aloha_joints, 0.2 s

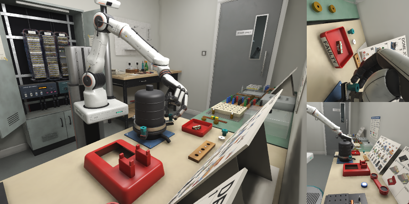R joints -30 13 115 -81 42 41, 631 152 90, 19 -54 -82, 94 34 -1, 19, tips 21 46 177, 34 88 179, 9 85 179, -14 57 93, -30 55 85. Torso joints 465. Base. Camera 1122 -361 361, -74 61 -29, 63 77 1
[-0.519, 0.223, 2.013, -1.410, 0.736, 0.710, 0.14, 0.021, 0.046, 0.177, 0.034, 0.088, 0.179, 0.009, 0.085, 0.179, -0.014, 0.057, 0.093, -0.030, 0.055, 0.085, 0.465, 0.000, 0.000, 0.000]

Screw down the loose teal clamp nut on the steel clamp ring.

[-0.543, 0.274, 1.946, -1.390, 0.876, 0.712, 0.02, 0.023, 0.058, 0.173, 0.033, 0.077, 0.176, 0.009, 0.081, 0.175, -0.015, 0.057, 0.090, -0.029, 0.056, 0.081, 0.465, 0.000, 0.000, 0.000]
